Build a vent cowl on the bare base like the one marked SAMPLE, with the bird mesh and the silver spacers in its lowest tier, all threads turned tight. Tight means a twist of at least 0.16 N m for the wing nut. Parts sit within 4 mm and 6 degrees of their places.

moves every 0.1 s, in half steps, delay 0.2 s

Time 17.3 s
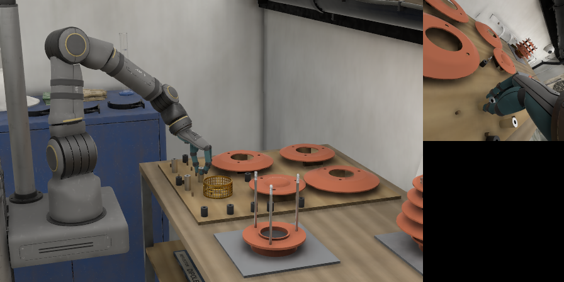C517 R492647674500600500583500445008t513530606i519552607m503549606e413559649

R525434456
R541434425
R555440402
R563448384500502500500
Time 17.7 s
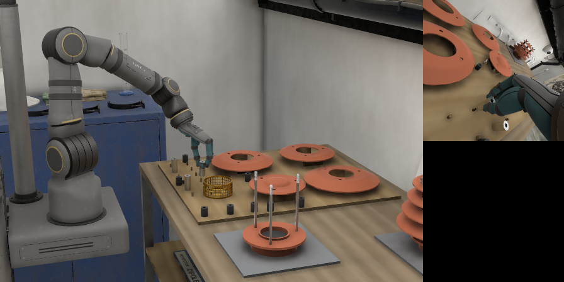C517 R493641672500600500583500445008t513530606i519552607m503549606e411558646

R567452377
R568454375
R568454375
R569456373
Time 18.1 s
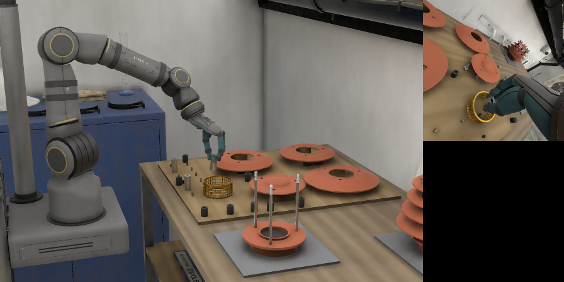C517 R502632656500600500583501445008t513530606i519552607m503549606e409558645

R569456373
R569456373
R569456373
R568456375
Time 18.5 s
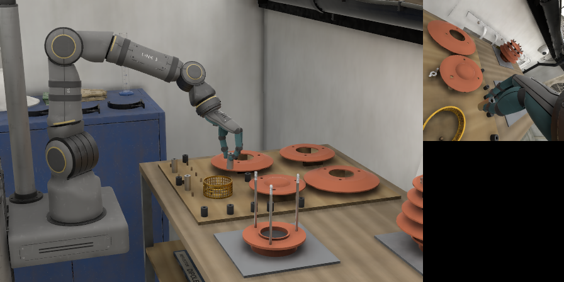C517 R512625637500600501583501444008t513530606i519552607m503549606e414557640

R568456375
R570456376
R568456375
R568456375
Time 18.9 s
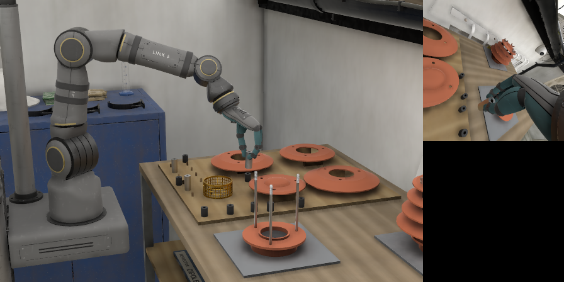C517 R523618618500600500583501444008t513530606i519552607m503549606e422557633

R568456375e568530425
R567458377
R567458379
R559462391
